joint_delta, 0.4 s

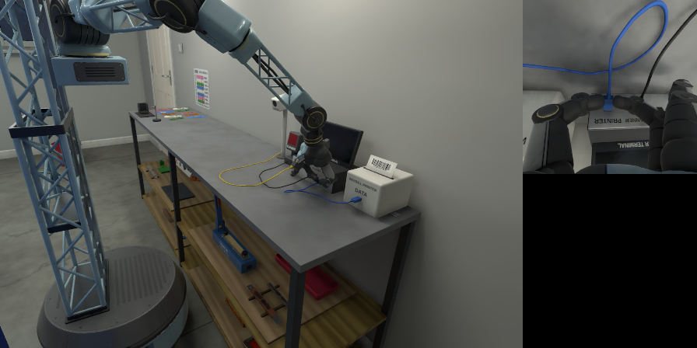R joints 66 82 45 78 -53 31 -109, 745 -444 46, 33 13 -93, -16 98 9, 11, tips 0 -20 158, 30 110 169, 0 14 160, -30 126 155. Torso joints 714. Camera 110 -1228 480, 42 82 -38, 90 -44 2

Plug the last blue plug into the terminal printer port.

R490505502486502505499489t500508496i500505496m500489495r500500500
